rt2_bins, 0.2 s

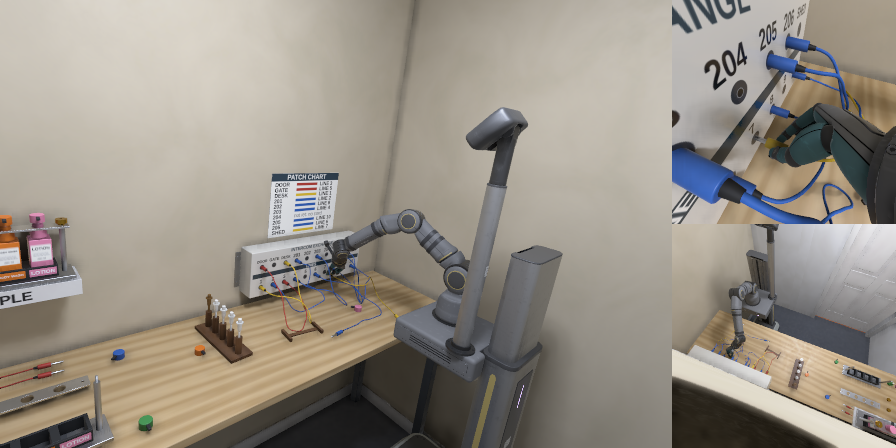R 630 87 106, 58 20 -79, -1 -97 -25, 2, tips 13 30 105, 13 52 105, 6 38 53. Base. Camera -524 1197 777, 69 -67 -26, -67 -74 11

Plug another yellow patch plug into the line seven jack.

0 130 128 128 128 128 128 255 128 130 127 128 127 127 128 128 128 128 128 128
